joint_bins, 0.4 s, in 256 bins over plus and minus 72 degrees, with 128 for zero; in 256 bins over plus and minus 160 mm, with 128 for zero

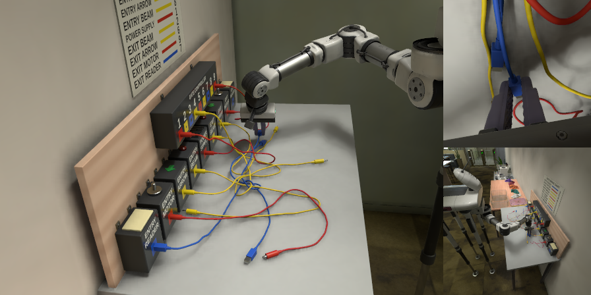R joints 64 97 -100 108 75 -95 130, 717 -186 37, 3 -42 -90, 100 7 0, 13. Torso joints 638. Base. Camera 515 1052 643, 24 -85 -47, -97 -23 -8

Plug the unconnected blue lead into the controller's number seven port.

140 139 143 144 132 134 93 1 129 128 128 128
